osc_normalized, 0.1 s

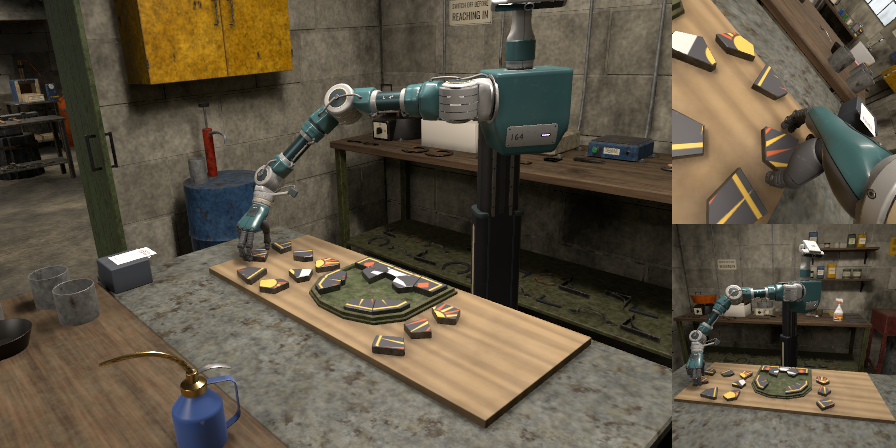R -17 -753 40, 0 0 -100, 83 -56 0, 75, tips 15 4 124, 24 94 126, 7 95 126, -10 40 66, -22 39 60. Base. Camera 1536 -539 636, -95 2 -32, 4 100 -6

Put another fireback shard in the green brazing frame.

[0.000, 0.000, 0.000, 0.000, 0.000, 0.000, -0.14, 0.000, 0.036, 0.000, 0.000, -0.022, -0.001, 0.000, -0.021, 0.002, 0.000, 0.000, 0.000, 0.000, 0.000, 0.000, 0.000, 0.000, 0.000]
